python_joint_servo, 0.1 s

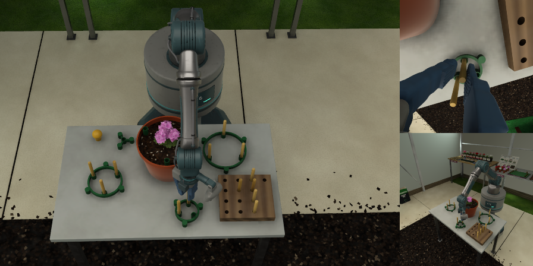R joints 23 48 89 0 43 37, 597 -238 83, 0 0 -100, 87 50 0, 19. Torso joints 28. Base. Camera 1368 -579 1657, -52 25 -82, 41 91 2
arm.servo_j([0.398, 0.836, 1.557, 0.004, 0.746, 0.650])
arm.gripper.move(0.019)
torso.move(0.028)
base.move(0.000, 0.000, 0.000)

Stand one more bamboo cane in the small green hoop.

arm.servo_j([0.395, 0.828, 1.555, 0.004, 0.755, 0.653])
